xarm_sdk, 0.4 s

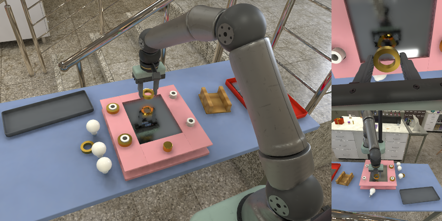R 606 125 972, 0 0 -100, 3 100 0, 47. Base. Camera -72 414 1626, 62 -34 -71, -41 -91 8
arm.set_servo_cartesian([606.4, 124.6, 971.8, 179.7, -0.1, 178.2])
arm.set_gripper_position(365)
base.move(0.0, 0.0, 0.0)

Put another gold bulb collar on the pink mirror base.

arm.set_servo_cartesian([599.9, 33.3, 971.8, 179.9, -0.1, 178.2])
arm.set_gripper_position(288)
base.move(0.0, 0.1, 0.0)
